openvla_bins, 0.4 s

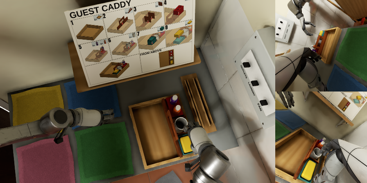R 220 204 1051, 2 33 94, -19 -92 33, 75, tips 11 5 134, 25 97 135, 7 97 135, -12 97 132. L -176 100 1072, 0 -13 99, -99 -11 -1, 104, tips 9 10 133, 25 -112 135, 6 -113 135, -11 -113 131. Base. Camera 2083, 1 -34 -94

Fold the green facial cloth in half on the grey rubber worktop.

129 129 128 128 128 128 185 128 128 128 128 128 128 128 128 128 128 128 128 87 140 154 90 123 84 255 128 128 128 128 128 128 128 128 128 128 128 128 128 128 128
